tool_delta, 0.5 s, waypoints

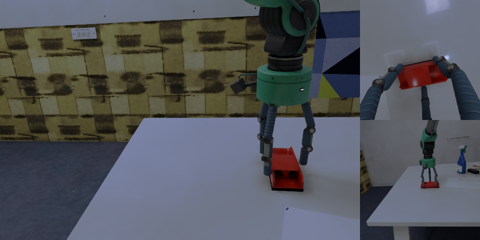R 192 337 577, 0 100 0, -36 0 93, 89. Camera 1128, -2 38 93, 100 6 0

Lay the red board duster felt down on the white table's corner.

R502504491500500500479
